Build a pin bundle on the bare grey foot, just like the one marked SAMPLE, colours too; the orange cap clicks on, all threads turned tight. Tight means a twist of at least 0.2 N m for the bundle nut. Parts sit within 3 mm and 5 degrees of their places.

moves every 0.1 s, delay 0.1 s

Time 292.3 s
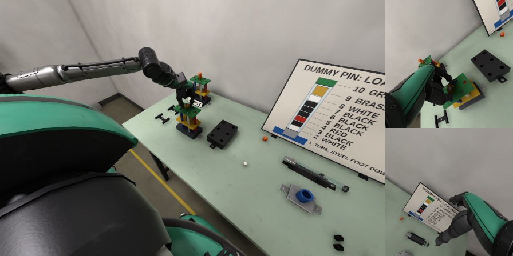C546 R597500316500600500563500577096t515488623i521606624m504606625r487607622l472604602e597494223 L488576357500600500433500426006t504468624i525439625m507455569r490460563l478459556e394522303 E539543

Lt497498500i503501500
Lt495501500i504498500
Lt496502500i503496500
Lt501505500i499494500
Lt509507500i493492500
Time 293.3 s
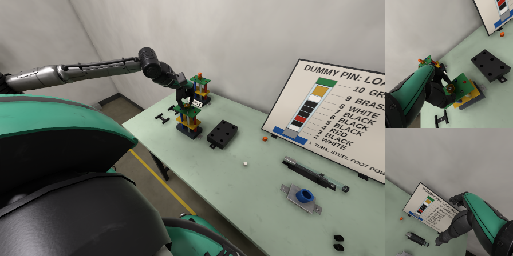C546 R597500316500600500563500577096t515488623i521606624m504606625r487607622l472604602e597494223 L488576357500600500433500426013t515472624i516434625m507455569r490460563l478459556e394522303 E539543

Lt498489498i501512498
Li502511498
Lt497489497i503511497
Lt497489497i504511497
Lt496488498i505512497
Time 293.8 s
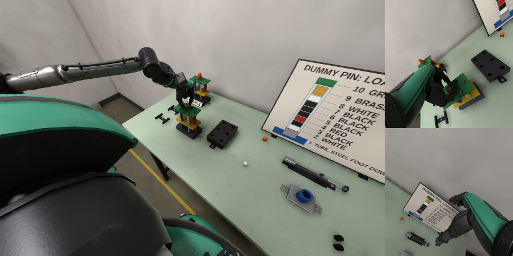C546 R597500316500600500563500577096t515488623i521606624m504606625r487607622l472604602e596494223 L488576357500600500433500426010t512471624i518436625m507455569r490460563l478459556e394522303 E539543

Lt496487498i505512497
Lt497486498i504512497
Lt498486498i502512497
Lt500486498i500512497
Lt497497500i503502500
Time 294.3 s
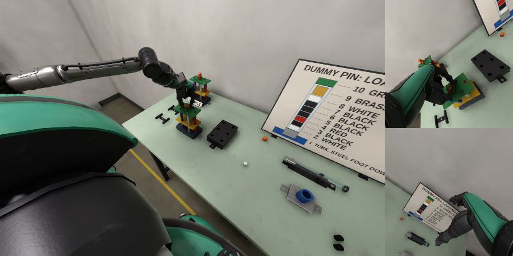C546 R597500316500600500563500577096t515488623i521606624m504606625r487607622l472604602e597494224 L488576357500600500433500426005t504467624i526440625m507455569r490460563l478459556e394522303 E539543

Lt496500500i504499500
Lt495501500i504498500
Lt499503500i501496500
Lt505506500i495493500
Lt512508500i488492500
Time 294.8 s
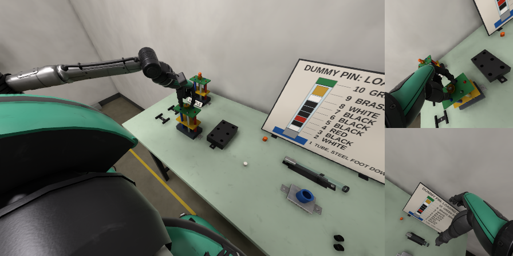C546 R597500316500600500563500577096t515488623i521606624m504606625r487607622l472604602e597494223 L488576357500600500433500426007t499468624i531438625m507455569r490460563l478459556e394522303 E539543

Lt515507500i486494500
Lt511502499i490499499
Lt506495499i496506499
Lt502489498i499511498
Lt501488498i501512498
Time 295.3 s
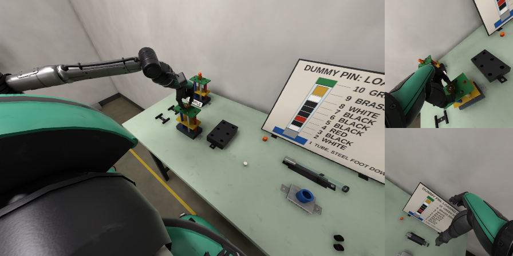C546 R597500316500600500563500577096t515488623i521606624m504606625r487607622l472604602e597494223 L488576357500600500433500426013t515472624i516434625m507455569r490460563l478459556e394522303 E539543

Lt499489498i502511498
Lt498490498
Lt497489497i504511497
Lt496488497i504511497
Lt496487498i505512497
Lt497486498i504512497
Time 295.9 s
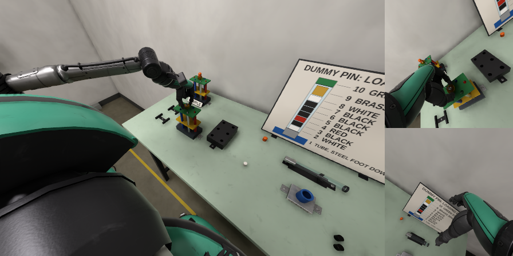C546 R597500316500600500563500577096t515488623i521606624m504606625r487607622l472604602e597494223 L488576357500600500433500426010t510471624i520436625m507455569r490460563l478459556e394522303 E539543

Lt498486498i503513497
Lt499486498i501512497
Lt501486498i499512497
Lt496498500i503500500
Lt495501500i504497500
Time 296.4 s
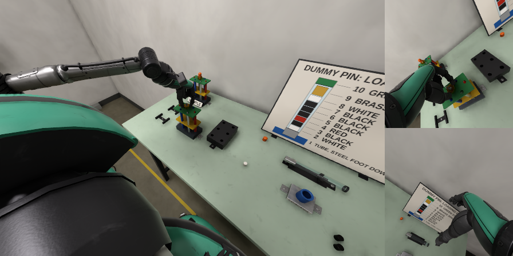C546 R597500316500600500563500577096t515488623i521606624m504606625r487607622l472604602e597494224 L488576357500600500433500426003t502466624i528442625m507455569r490460563l478459556e394522303 E539543

Lt497503500i503496500
Lt502505499i498494500
Lt510508499i491492500
Lt514508500i486493500
Lt513504500i488497500
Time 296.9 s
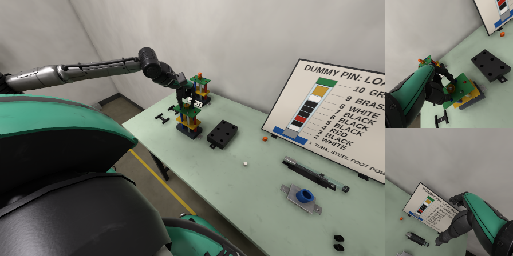C546 R597500316500600500563500577096t515488623i521606624m504606625r487607622l472604602e597494223 L488576357500600500433500426010t502470624i527435625m507455569r490460563l478459556e394522303 E539543

Lt508498499i493503499
Lt503491498i498509498
Lt502488498i501512498
Lt499489498i502511498
Lt498490498
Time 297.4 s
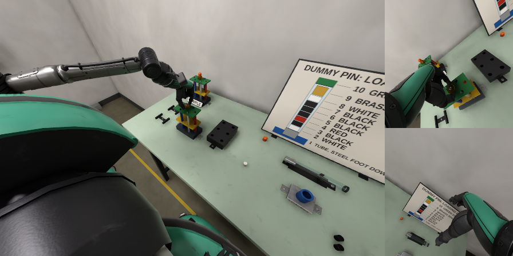C546 R597500316500600500563500577096t515488623i521606624m504606625r487607622l472604602e597494223 L488576357500600500433500426011t515471624i516435625m507455569r490460563l478459556e394522303 E539543

Lt497489498i503511497
Lt497489498i504511497
Lt496488498i504512497
Lt496487498i504512497
Lt497486498i503513497
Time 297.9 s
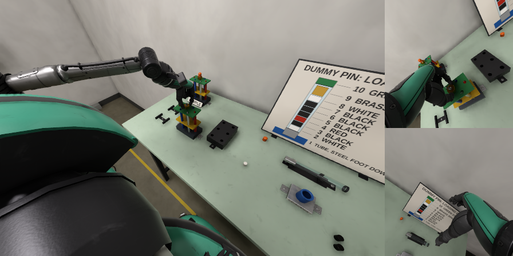C546 R597500316500600500563500577096t515488623i521606624m504606625r487607622l472604602e597494223 L488576357500600500433500426009t509470624i521437625m507455569r490460563l478459556e394522303 E539543

Lt498485498i502513497
hold
Lt497497500i503501500
Lt496500500i505498500
L500501501t496502500i505497500
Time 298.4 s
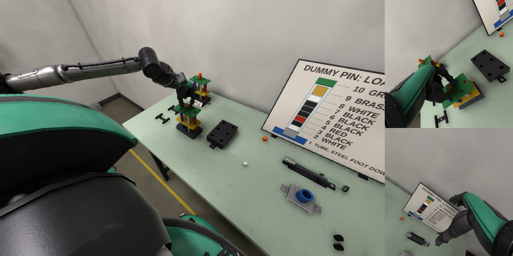C546 R597500316500600500563500577096t515488623i521606624m504606625r487607622l472604602e597494224 L488576357500600500433500426003t501467625i528441625m507455569r490460563l478459556e394522304 E539543

Lt500504500i501495500
Lt507507500i493493500
Lt513508500i487493500
Lt514506499i486495500
Lt510501499i491500500
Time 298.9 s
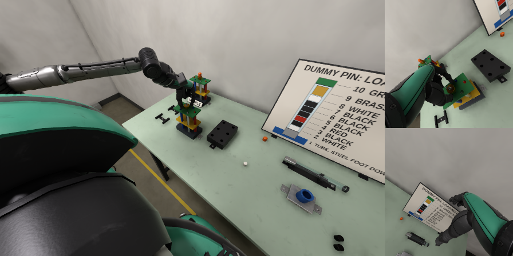C546 R597500316500600500563500577096t515488623i521606624m504606625r487607622l472604602e597494223 L488576357500600500433500426016t510475625i519432625m507455569r490460563l478459556e394522303 E539543

Lt505493499i496507499
Lt502488498i500512498
Lt499488498i502512498
Li502511497
Lt498490498i503511497
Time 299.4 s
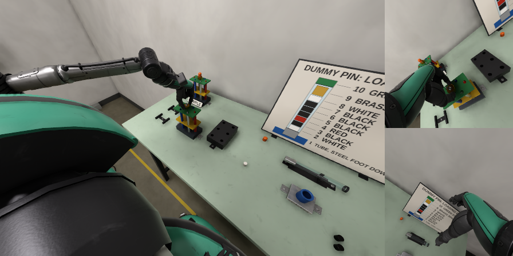C546 R597500316500600500563500577096t515488623i521606624m504606625r487607622l472604602e597494223 L488576357500600500433500426011t514471624i516435626m507455569r490460563l478459556e394522303 E539543

Lt497489498i503511497
Lt496488498i504511497
Lt496487498i504512497
Lt497486498i504512497
Lt498486498i503513497
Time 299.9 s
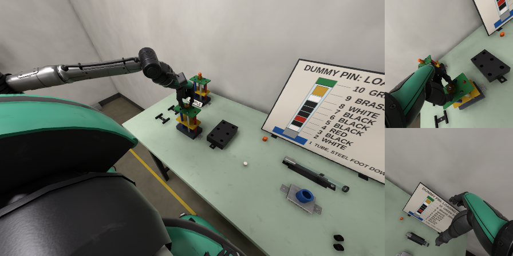C546 R597500316500600500563500577096t515488623i521606624m504606625r487607622l472604602e597494224 L488576357500600500433500426008t508470625i522437626m507455569r490460563l478459556e394522303 E539543

Lt500486498i502513497
Lt496496499i503503499
Lt496499500i504499500
Lt495501500i504497500
Lt498502500i502496500
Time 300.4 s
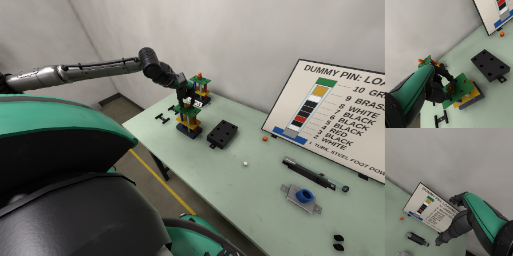C546 R597500316500600500563500577096t515488623i521606624m504606625r487607622l472604602e597494223 L488576357500600500433500426004t499467625i530440625m507455569r490460563l478459556e394522303 E539543

Lt504506499i496494500
Lt512508499i490492500
Lt515507500i486493500
Lt512503500i489498500
Lt506496499i494504499
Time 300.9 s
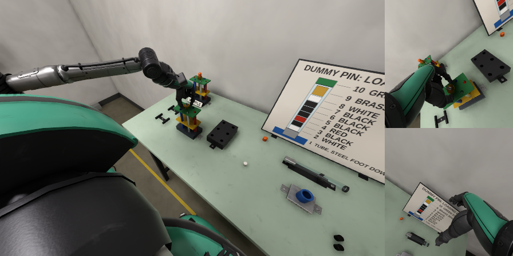C546 R597500316500600500563500577096t515488623i521606624m504606625r487607622l472604602e597494223 L488576357500600500433500426016t511475624i519431625m507455569r490460563l478459556e394522303 E539543

Lt503490498i499511498
Lt502487498i501513498
Lt499490498
Lt498490498i502511498
Lt497489498i503511497
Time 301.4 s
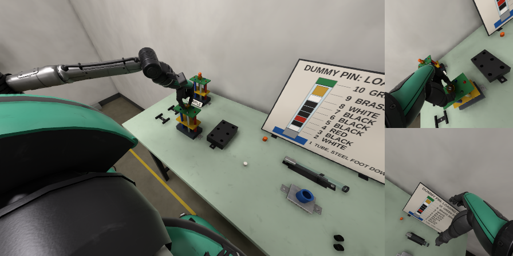C546 R597500316500600500563500577096t515488623i521606624m504606625r487607622l472604602e597494223 L488576357500600500433500426011t514471624i516435626m507455569r490460563l478459556e394522303 E539543

Lt496489498i504511497
Lt496488497i505512496
Lt497487497i505512496
Lt498486498i504513497
Lt499486498
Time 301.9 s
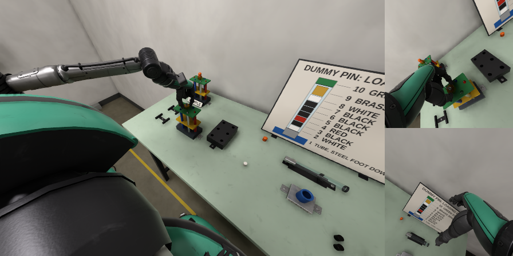C546 R597500316500600500563500577096t515488623i521606624m504606625r487607622l472604602e597494223 L488576357500600500433500426007t505469624i525439625m507455569r490460563l478459556e394522303 E539543

Lt501486498i500512497
Lt497498500i503501500
Lt496501500i505498500
Lt496502500i503496500
Lt501504500i499494500
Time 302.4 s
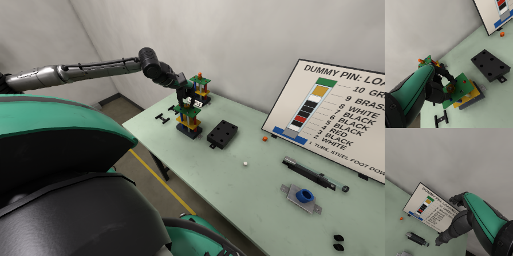C546 R597500316500600500563500577096t515488623i521606624m504606625r487607622l472604602e597494223 L488576357500600500433500426004t499467624i531440625m507455569r490460563l478459556e394522303 E539543

Lt508507500i492492500
Lt514508500i487493500
Lt514506500i487495500
Lt509499499i492502499
Lt504492499i497508499
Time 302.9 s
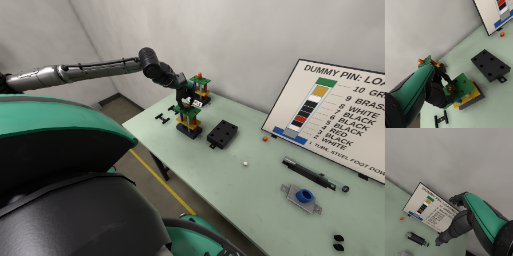C546 R597500316500600500563500577096t515488623i521606624m504606625r487607622l472604602e597494223 L488576357500600500433500426017t513475624i517431625m507455569r490460563l478459556e394522303 E539543

Lt501487498i500513498
Lt499489498i502512498
Lt498490498
Lt497490497i503511497
Lt497489498i504511497
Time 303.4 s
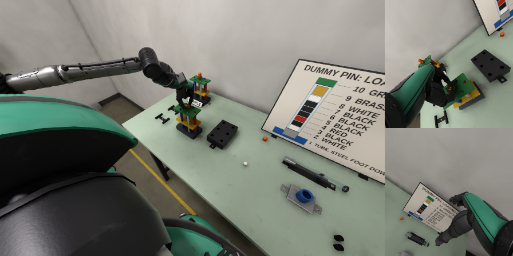C546 R597500316500600500563500577096t515488623i521606624m504606625r487607622l472604602e597494223 L488576357500600500433500426010t513471624i517436625m507455569r490460563l478459556e394522303 E539543

Lt496488498i504511497
Lt497487498i505512497
Lt498486498i504512497
Lt499486498i502513497
Lt501486498i500512497
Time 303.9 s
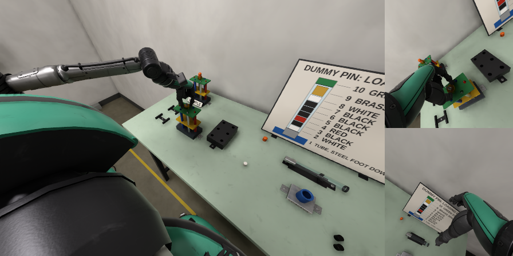C546 R597500316500600500563500577096t515488623i521606624m504606625r487607622l472604602e597494223 L488576357500600500433500426006t505468624i525439625m507455569r490460563l478459556e394522303 E539543

Lt497497500i503502500
Lt496500500i504499500
Lt495501500i504497500
Lt499503500i501495500
Lt506506500i495493500
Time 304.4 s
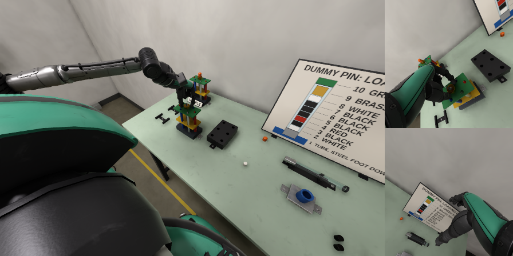C546 R597500316500600500563500577096t515488623i521606624m504606625r487607622l472604602e597494223 L488576357500600500433500426006t498468625i531439625m507455569r490460563l478459556e394522303 E539543

Lt513508500i489492500
Lt515507499i486494500
Lt511502499i490499500
Lt506495499i495506499
Lt502489498i499512498
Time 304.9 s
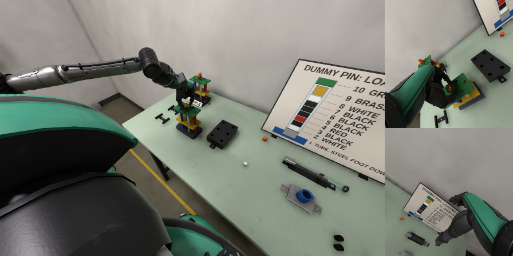C546 R597500316500600500563500577096t515488623i521606624m504606625r487607622l472604602e597494223 L488576357500600500433500426014t515473624i516433625m507455569r490460563l478459556e394522303 E539543

Lt501488498i501512498
Lt498490498i502511498
Lt497490498i503511497
Lt496489498i503511497
Lt496488498i504511497
Lt496487498i504512497
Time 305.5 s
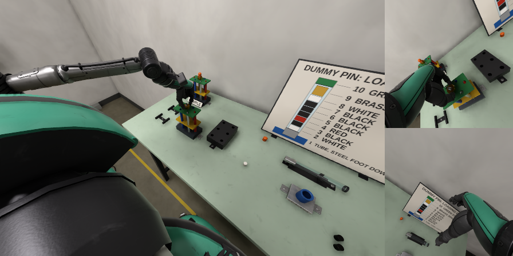C546 R597500316500600500563500577096t515488623i521606624m504606625r487607622l472604602e596494223 L488576357500600500433500426010t513471624i518436625m507455569r490460563l478459556e394522303 E539543

Lt496486498i504512497
Li503513497
Lt499486498i501513497
hold
Lt496498500i503500500
